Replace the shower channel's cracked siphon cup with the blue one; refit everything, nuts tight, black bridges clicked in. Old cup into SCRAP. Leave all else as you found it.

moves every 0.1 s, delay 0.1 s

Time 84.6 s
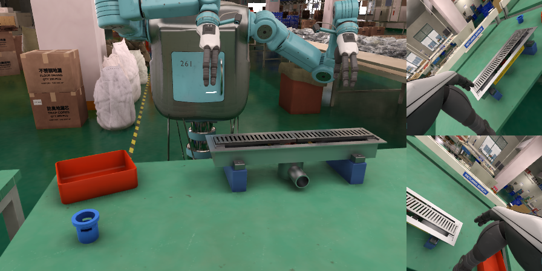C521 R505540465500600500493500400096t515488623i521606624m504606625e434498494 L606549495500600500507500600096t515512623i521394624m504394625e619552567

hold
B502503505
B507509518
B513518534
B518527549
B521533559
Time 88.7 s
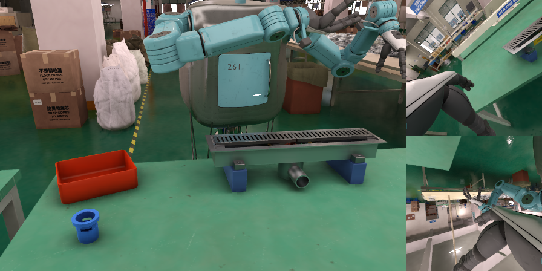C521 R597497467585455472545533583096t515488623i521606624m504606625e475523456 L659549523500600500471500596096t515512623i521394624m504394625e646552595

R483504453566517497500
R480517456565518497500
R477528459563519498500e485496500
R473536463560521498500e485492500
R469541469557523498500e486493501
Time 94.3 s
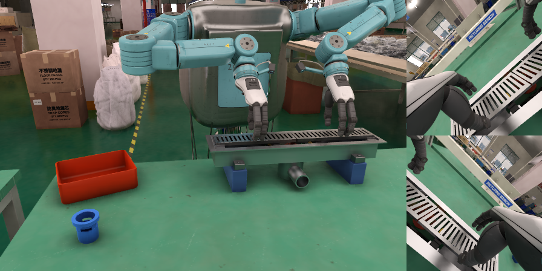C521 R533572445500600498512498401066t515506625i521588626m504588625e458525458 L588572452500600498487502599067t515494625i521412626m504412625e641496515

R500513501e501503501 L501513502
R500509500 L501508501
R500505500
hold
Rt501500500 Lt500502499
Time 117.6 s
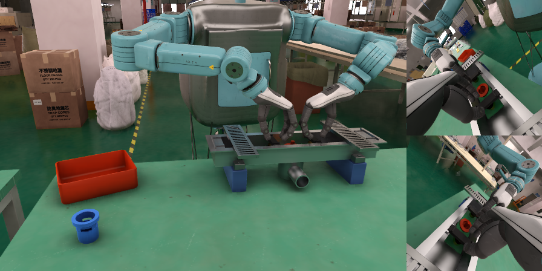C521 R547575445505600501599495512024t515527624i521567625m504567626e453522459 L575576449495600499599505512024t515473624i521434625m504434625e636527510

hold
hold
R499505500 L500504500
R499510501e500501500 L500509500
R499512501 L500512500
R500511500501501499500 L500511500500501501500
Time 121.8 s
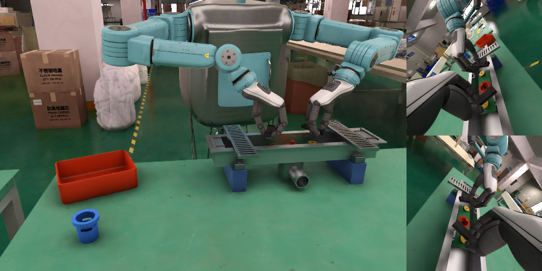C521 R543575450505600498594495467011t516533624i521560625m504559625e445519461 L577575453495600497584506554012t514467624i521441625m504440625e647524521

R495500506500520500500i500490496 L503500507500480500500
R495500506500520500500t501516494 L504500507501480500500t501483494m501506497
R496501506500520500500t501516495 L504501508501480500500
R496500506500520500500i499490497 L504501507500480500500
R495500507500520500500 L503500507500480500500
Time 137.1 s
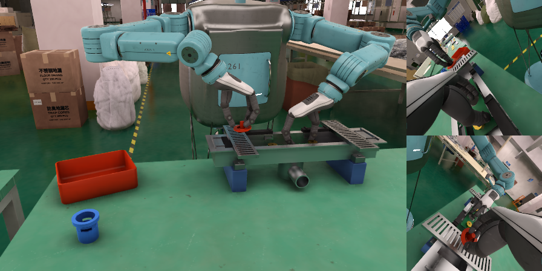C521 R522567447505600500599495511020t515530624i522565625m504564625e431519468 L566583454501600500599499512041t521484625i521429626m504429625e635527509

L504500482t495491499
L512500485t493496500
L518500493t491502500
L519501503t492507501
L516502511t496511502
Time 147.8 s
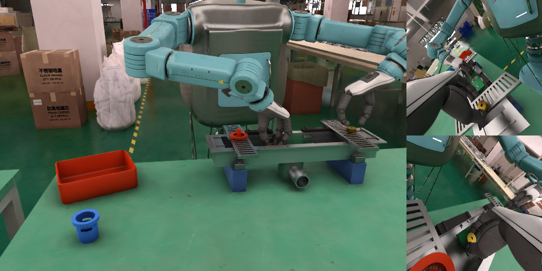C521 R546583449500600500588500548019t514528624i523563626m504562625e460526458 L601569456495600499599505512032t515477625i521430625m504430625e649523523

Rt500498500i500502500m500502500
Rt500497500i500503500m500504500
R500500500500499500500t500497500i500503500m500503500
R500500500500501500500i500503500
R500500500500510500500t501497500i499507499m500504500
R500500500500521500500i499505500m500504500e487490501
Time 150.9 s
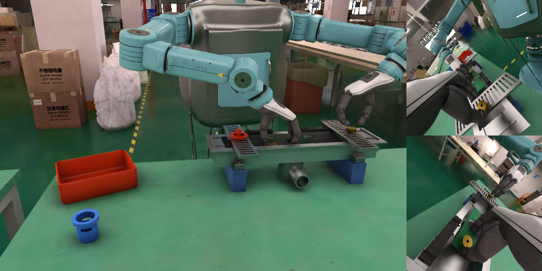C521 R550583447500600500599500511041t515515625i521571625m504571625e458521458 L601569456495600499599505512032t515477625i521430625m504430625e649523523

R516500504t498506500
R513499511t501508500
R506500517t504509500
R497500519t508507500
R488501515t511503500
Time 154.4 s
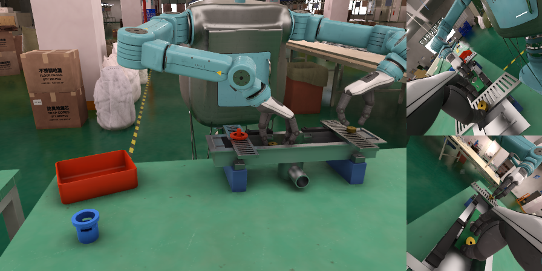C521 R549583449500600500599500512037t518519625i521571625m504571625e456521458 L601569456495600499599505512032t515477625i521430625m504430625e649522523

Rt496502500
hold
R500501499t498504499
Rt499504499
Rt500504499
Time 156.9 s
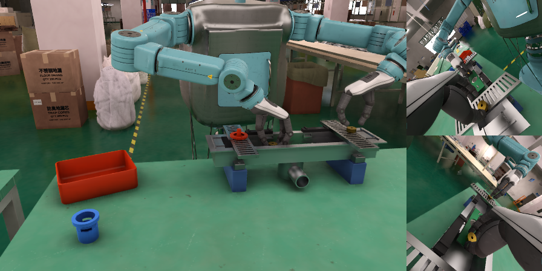C521 R546583449505600501599495512017t515531624i522564625m504563625e452522459 L601569456495600499599505512032t515477625i521430625m504430625e649522523

R500498500500484500500
R500497499500481500500
R500497500500483500500
R501498500500490500500
hold
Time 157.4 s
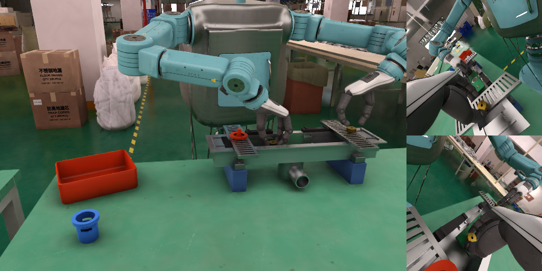C521 R546582449505600502592495538017t515531624i521563625m503562625e455525459 L601569456495600499599505512032t515477625i521430625m504430625e649522523

hold
R500491500e499492499 L491501499i500499500m500499500
R500481500e498487498 L481501498t501506500i500494500m500493500
R498475499500502500500e495486499 L466502496t501511500i500488500m500488500
R494477497500504500500e491488501 L455503494t500515500i500485500m500485500
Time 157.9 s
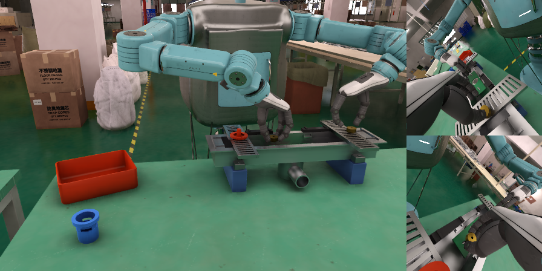C521 R546577449505600502592495538017t515531624i521563625m503562625e456522458 L596569455495600499599505512039t515480625i521426626m504426625e648523522

R482482490500507500500e482490504 L449503494500500499500
R469490483500510500500e472493508 L448503494e478498477
R458496478501512500500e465497513 L447503494e476499477
R454499475501513500500e464498515 L447503494e473499477
R459502478500511500500e470499514 L447505494500500500500
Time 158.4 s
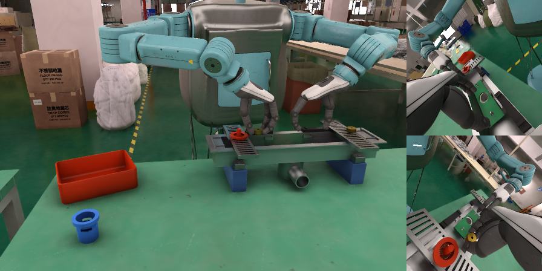C521 R532570441505600502597495523017t515531624i521563625m503562625e445518461 L569571452496600500599504512065t515493625i521413626m504414625e638523511

R469504483500508500500 L450508493500500499500
R483508490500505500500 L461514495
R494511496 L474520497
R499508500 L487524499
L496525500
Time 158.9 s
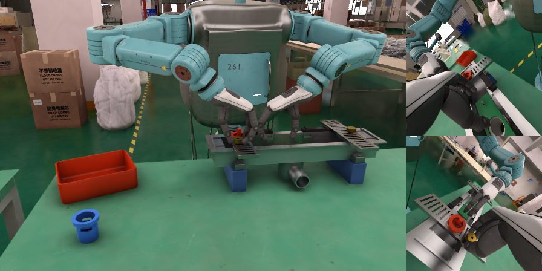C521 R521574435505600501599494512017t515531624i521563625m503562625e435519466 L549578449497600500599503512065t515493625i521413626m504413625e623525501

R500500500 L500521500
L501516500
L500509500
hold
L500500500
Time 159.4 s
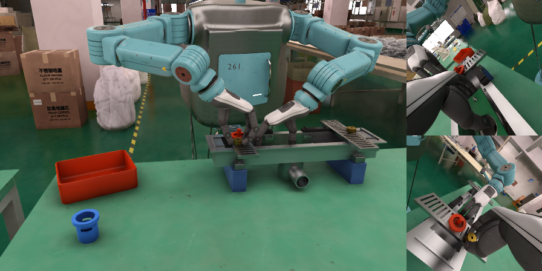C521 R521574435505600501599495512017t515531624i521563625m503562625e435519466 L548587449497600500599503512065t515493625i521413626m504413625e621531501

hold
R500500500500501500500
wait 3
Rt501509498i499494498m501497499 Lt500494500i500505500m500506500
R500501500t499500500i500499500m500499500 Lt500489500i500511500m500511500
Rt500499500i500501500m500501500 Lt500489500i500511500m500511500
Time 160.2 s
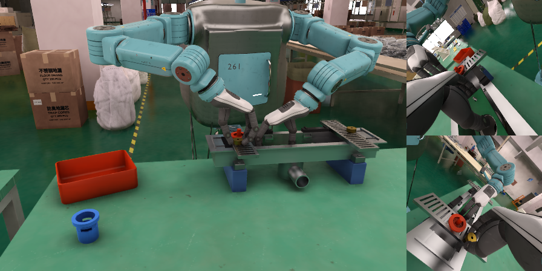C521 R521574435505600501599495511018t515530624i521564625m504562625e435519466 L549586449497600500599503512059t515490625i521416626m504417625e621531501

Rt500499500i500502500m500502500 Lt500497500i500499500m500499500
Rt500499500i500502500m500503500 Lt501490499i500502499m500499499
Rt500498500i500503500m500503500 Lt501482498i500508499m500502499
Rt500495500i500504500m500506500 Lt501481497i500510499m500505499
R500499500t500496500 Lt501479497i499513499m500509499
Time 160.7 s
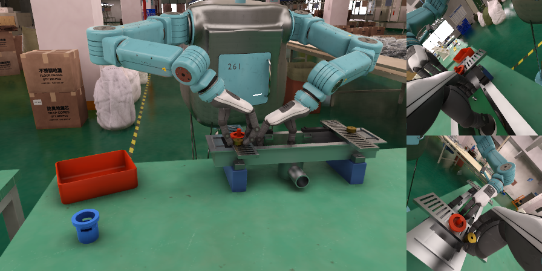C521 R521574435505600501599495511024t515527624i521567625m504566625e435519466 L549587449497600500599503512053t515487625i521420625m504419625e621531501

R500496500
R500492500
R500488500 L499496500i500513498
R500487500 L499493500
R500491500 L500491500e501491499
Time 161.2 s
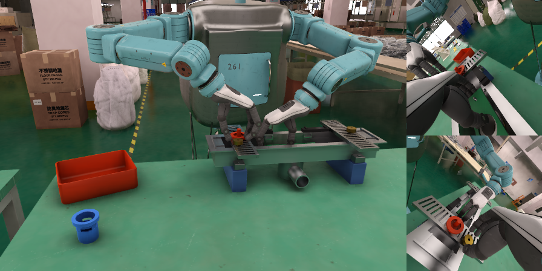C521 R521571435505600501599495511031t515524624i521570625m504570625e435518466 L549586449497600500599503512052t515487625i521420625m504420625e621531501

L501492500e501491499
L500495500e500495499
Le500500499
hold
hold
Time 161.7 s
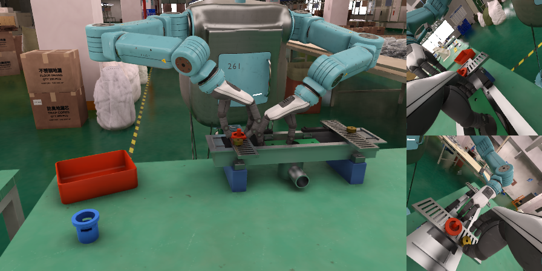C521 R521569435505600501599495511031t515524624i521570625m504570625e435517466 L548583449497600500599503512052t515487625i521420625m504420625e622528501

hold
Rt500495500i500505500m501505500 L500491500
Rt500489500i500511500m501511500 L500483500
Rt500487500i500513500m500513500 L500474500
L501470500
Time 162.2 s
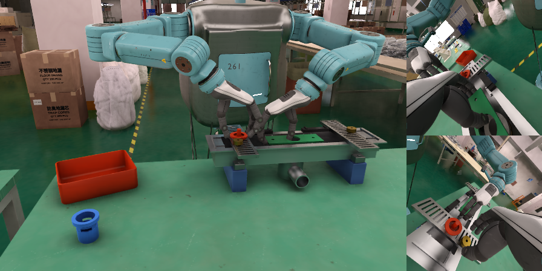C521 R521569435505600501599495511046t515517625i521577625m504578625e435517466 L548578449497600500599503512052t515487625i521420625m504420625e622526501

L506475500
R501500501m500501500 L514485502
R509501503 L529493503
R520501507500501501500 L541496504e526496516
R534503513500503501500 L548499506
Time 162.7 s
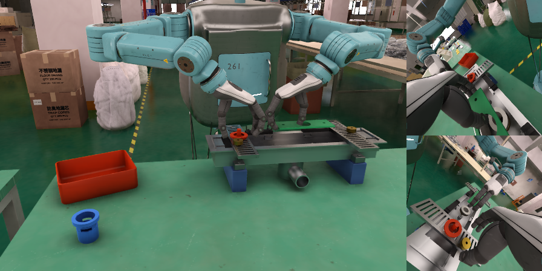C521 R523569436505600501599495511059t515510624i521584625m504584625e435518466 L557569450497600500599503512052t515487625i521420625m504420625e627522503

R545503518499505501500e528494486 L550500506
R551504520500505502500e536492484 L550500506
R552504520500505502500 L551500505
R551507520500505501500 L550500505500500499500
R548509519500505501500 L546500506
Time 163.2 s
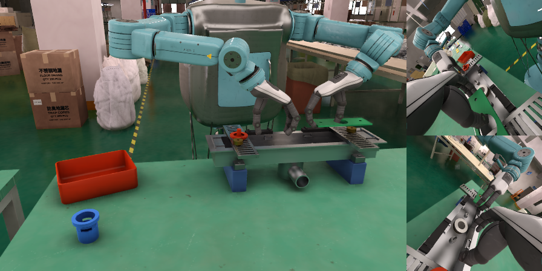C521 R547571445502600500600498503059t515510624i521584625m504584625e451515459 L583569453497600499599503512052t515487625i521420625m504420625e641522514

R535512514500504501500 L535500504
R521514508500503500500 L524500502e507497508
R508510503 L512500501e504496504
hold
R500500500
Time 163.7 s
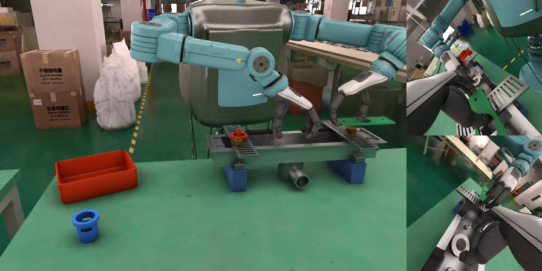C521 R560577451501600501600499498059t515510624i521584625m504584625e466517456 L597569455497600499599503512052t515487625i521420625m504420625e647521521

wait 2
R499507500e501499500 Lt500479496
R499514500e502503500
R499518500
R499519500
R499518500499500500500
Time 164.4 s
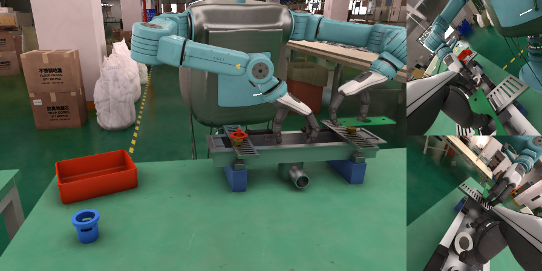C521 R560582451501600501600499498059t515510624i521584625m504584625e466518456 L597569455498600500599502512052t514487624i521421625m504420625e647521521

R499516500
R499510500
hold
R500500500
Rt500503500i500497500m500497500
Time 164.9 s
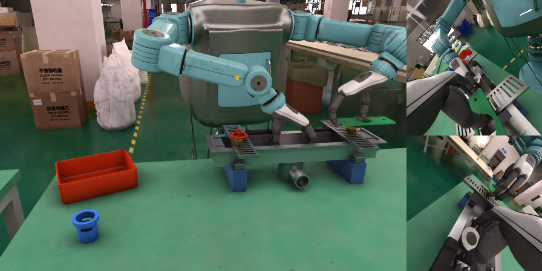C521 R560588451501600500600499498059t515510624i521584625m504584625e466522456 L597569455498600500599502512052t514487624i521421625m504420625e647521521

Rt500509500i500492500m500492500
Rt500512500i500488500m500488500
Rt500503500i500498500m500499500
Rt501506499i499497499m500501499
Rt501511498i499494499m500499499
R500499500t501512498i499493499m500497499
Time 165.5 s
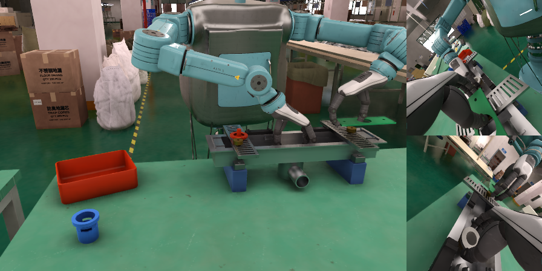C521 R560588451501600500600499498048t515516624i521579625m504579625e466522456 L597569455498600500599502512052t514487624i521421625m504420625e647521521

R500492500t501513498i500490499m500494499
R500481500 Lt502479497
R500467500
R500457500
R500452500e498473499
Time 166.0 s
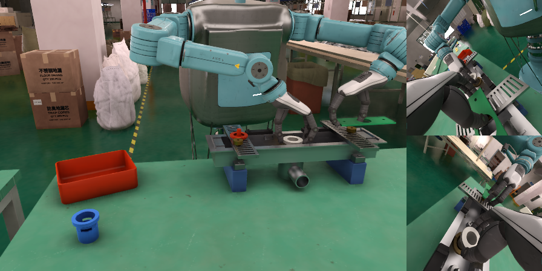C521 R560578450501600500600499498046t515517624i521578625m504578625e465518456 L597569455498600500599502512052t514487624i521421625m504420625e647521521

R498455501e498474500
R490465502
R479478504
R465489506
R454497508
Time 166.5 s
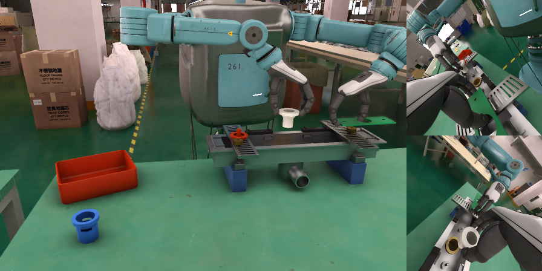C521 R554560452501600500600499498046t515517624i522578625m504578625e460508457 L597569455498600500599502512052t514487624i521421625m504420625e647521521

R449500509e451499517
R449501510
R452501510t499513498
R457503509501500501500
R470508505
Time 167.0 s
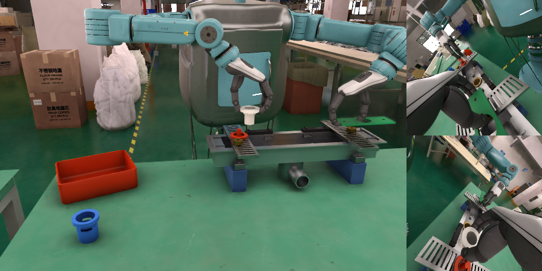C521 R528560456501600499600499498046t515517624i522578625m504578625e435508466 L597569455498600500599502512052t514487624i521421625m504420625e647521521

R484514503
R494515501
R498513500
R500508500
hold
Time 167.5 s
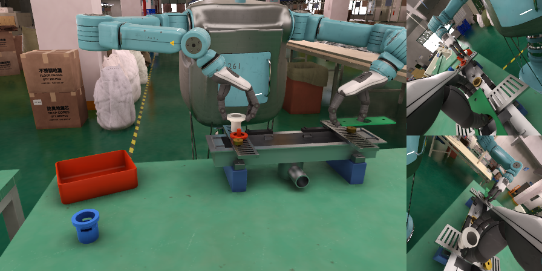C521 R522566457501600500600499498046t514517624i522578625m504578625e427511471 L597569455498600500599502512052t514487624i521421625m504420625e647521521

hold
Rt502513498
hold
Rt501506500i500495500m500498500
Rt499500500i500499500m500500501
R500501500t499499500i500501500m500501500
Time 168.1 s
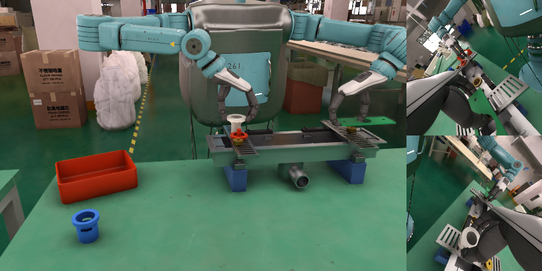C521 R522566457501600500600499498046t515516624i522578625m504578625e427512471 L597569455498600500599502512052t514487624i521421625m504420625e647521521

Rt499499500i500502500m500502500
Rt500499500i500502500m500503500
Rt500498500i500503500m500503500
Rt500494500i500505500m500505500 Lt503478497
R500499500t501495500
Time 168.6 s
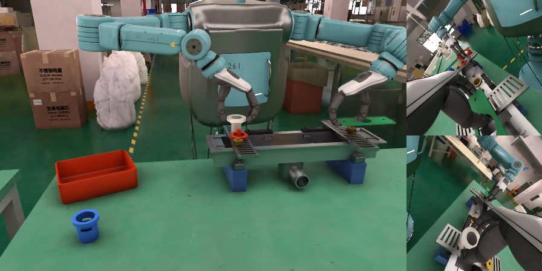C521 R522567457501600500600499498052t514514624i522581626m504581625e427512471 L597569455498600500599502512052t514487624i521421625m504420625e647521521

R500496500
R500492500i499501500
R501490500t501507500i499494500m500494500
R504490499t500513500i500489500m500488500
R514492498500499499500t500512500i500489500m500488500
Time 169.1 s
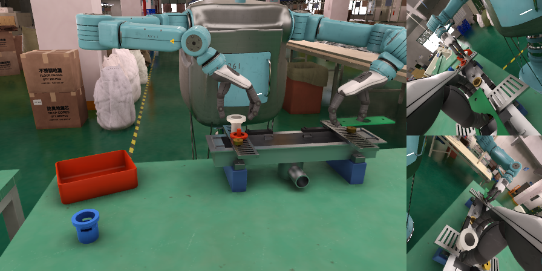C521 R522564457501600500600499498058t515510624i521583626m504583625e427511471 L597569455498600500599502512052t516487624i521420625m504420625e647521521

R528496495500499498500t500511500i500488500m500488500e521496485
R541498493500498497500t500510500i500488500m500488500e534497479 Lt500479497
R548499492500497496500t500509500i500494500m500494500e540500478
R551500492500497495500t500504500i500495500m500496500e543503480
R552502491500498495500t500501499i500497499e545504483
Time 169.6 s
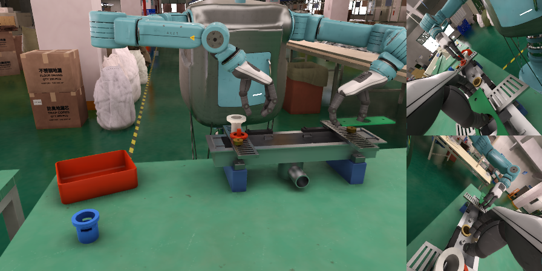C521 R538562455504600500600496501022t515528625i521565626m504565626e441510463 L597569455498600500599502512052t515487624i521420625m504420625e647521521

R550508492500498495500t501505498i500493498m501496499
R544519493500497495500t500502499i500498499m500499499
R533532494499497495500t500506499i500496499m500498499
R519543496499498495500t501510498i500494499m500497499
R508543498499498495500t501512497i499492498m500496499
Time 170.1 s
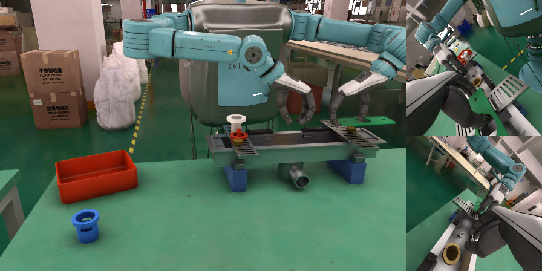C521 R562569451512599502599488506013t515533623i521560624m504562625e462516457 L597569455498600500599502512052t515487624i521420625m504420625e647521521

R501534499t499495502i500505502m500502501
R499523500500499498500i500508502e500512502
R499517500
R500515500
R500515500
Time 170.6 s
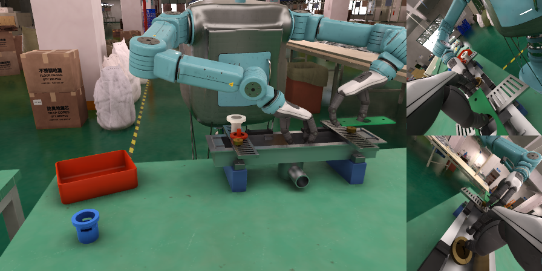C521 R564585451517598502598483508015t515532624i521562625m504562625e463527458 L597569455498600500599502512052t515487624i521420625m504420625e647521521

R500511500t500507500i500495500m500495500
R501505500
R502502500i500495500m500495500
R501502500t500506500i500499500m500494500
R500502500t500504500i500501500m500495500
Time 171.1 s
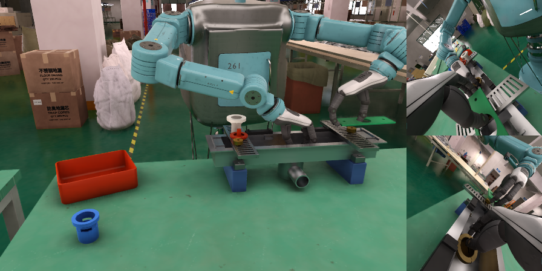C521 R565589451518598501598482508006t515538625i521558626m504558625e464529458 L597569455498600499599502512052t515487624i521420625m504420625e647521521

R500502500t500500499m500495500
Rt501506498i500495499m500499499
Rt501513496i500492498m501497498
Rt502518493i499489496m501496497
Rt501517493m500495497
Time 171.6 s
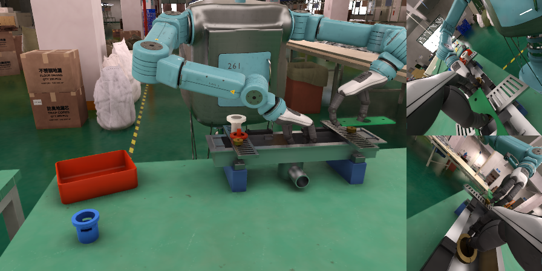C521 R566589451518598501598482508002t515540625i521557626m504556625e465529458 L597569455498600500599502512052t515487624i521420625m504420625e647521521

Rm500494498
R499501500
R499494500t502516494
R499486500
R500472499
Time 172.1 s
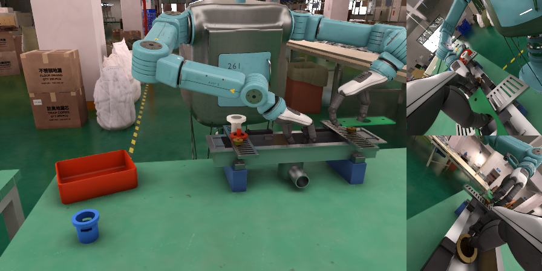C521 R565588451517598502598483508001t515541624i520557625m504556625e465529458 L597569455498600500599502512052t515487624i521420625m504420625e647521521

R500463500
R499467500e497480497
R499477500
R500489500
R500496500
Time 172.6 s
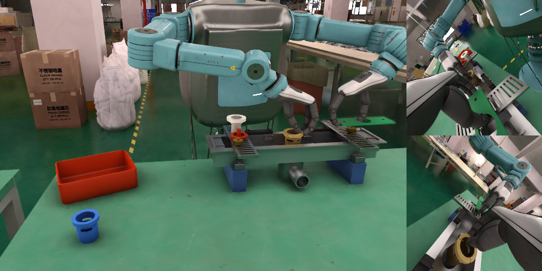C521 R565573451517598502598483508001t515541624i520557625m504556625e463521457 L597569455498600500599502512052t515487624i521420625m504420625e647521521

hold
R500500500
hold
R500495500
R500485500
R500471500500502500500 Lt500479497m501508498
R499458500500504500500
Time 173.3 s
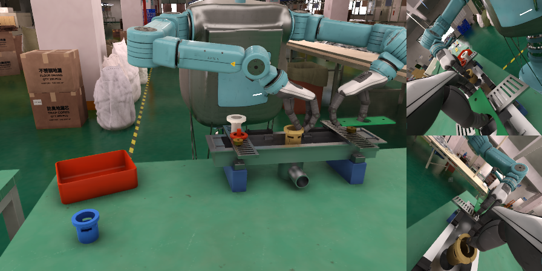C521 R565570451517598502598483508001t515541624i520557625m504556625e463519457 L597569455498600500599502512052t515487624i521420625m504420625e647521521

R492454499500506501500e490471501
R479460498500507501500e479474504
R464473497500507500500e465482509
R452487496500507500500
R445495495500507501500
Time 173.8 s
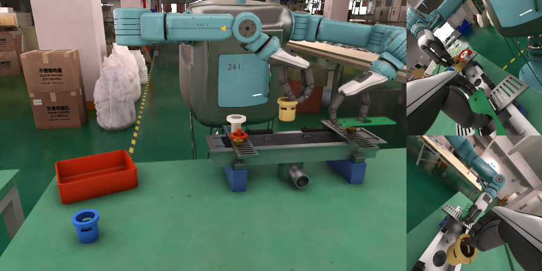C521 R557551450517599499599483498001t515541624i520557625m504556625e454507458 L597569455498600500599502512052t514487624i521421625m505420625e647521521

R443499494500507501500
R444500494501507501500
R444500494501507501500e453501531
R443500495500506501500
R443500495500506501500
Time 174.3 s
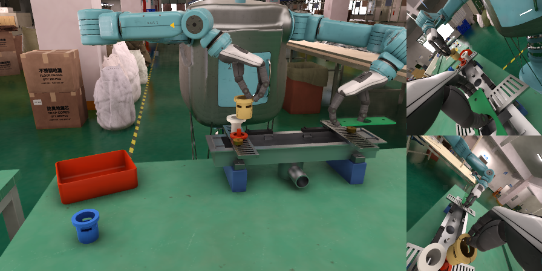C521 R527549447516599498598484485001t515541624i520557625m504556625e427508471 L597569455498600500599502512052t514487624i521421625m505420625e647521521

R444501494500507501500
R444502494500507501500
R444504494501507501500t501516494i500490496m500494497 Lt502478497
R444507495501507501500
R445512495500507501500
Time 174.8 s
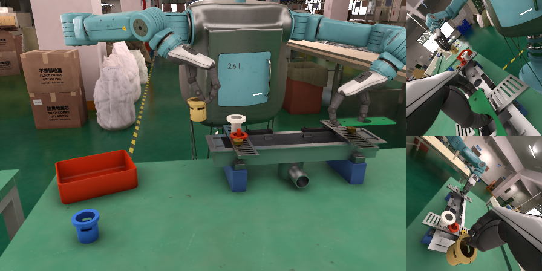C521 R498550443515599495595484473001t515541624i521557625m504556625e409511491 L597569455498600500599502512052t514487624i521421625m505420625e647521521

R446516494500506501500
R448520495500506501500
R448523495500507501500
R448524495500507501500e491503526
R448524495500507501500e494504521
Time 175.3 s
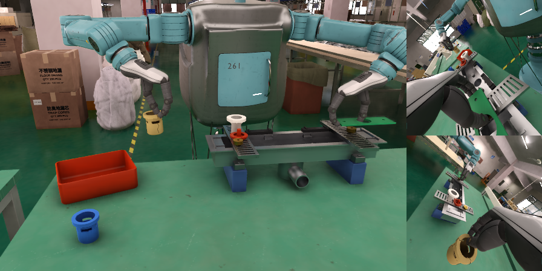C521 R469559440513599494591485462000t515540624i521556625m503555625e400512509 L597569455498600500599502512052t515487624i521421625m505420625e647521521

R449524494500507501500e495504517
R449524494500507501500e497502513
R450523495500507501500e498502509
R452523496500506501500
R460522496500505501500
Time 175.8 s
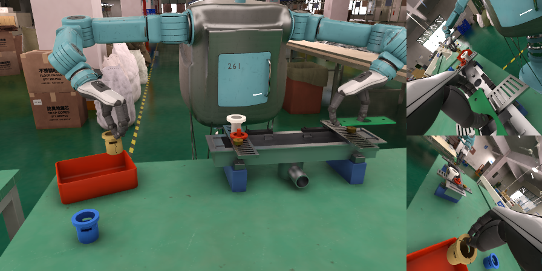C521 R442572437512599492586486450000t515540624i521556625m503555625e398514518 L597569455498600499599502512052t515487624i521421625m505420625e647521521

R474522497500503501500
R488525499500502501500
R496531500 Lt503478497
R499532500
R500527500
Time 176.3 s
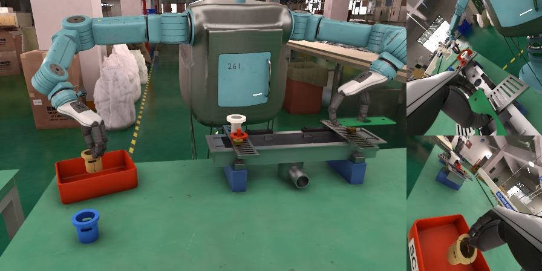C521 R430585436511599492583487446000t515540624i521556625m503555625e399514516 L597569455498600500599502512052t515487625i521421625m505420625e647521521

R500519500t500508498i500495499m501497499
R501510500t501500500i500499500m500499500
Rt500499500i500501500m500501500
Rt500499500i500502500m500502500
Rt500499500i500503500m500503500
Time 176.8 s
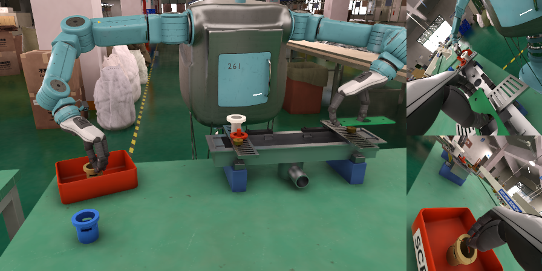C521 R430593436510599491583487446003t515538625i521557625m504556625e399515512 L597569455498600499599502512052t516487625i521421625m505420625e647521521

Rt500498500i500503500m500503500
Rt500492500i500505500m500505500
Rt500493500
Ri500501500
Rt500499500 Lt500478496
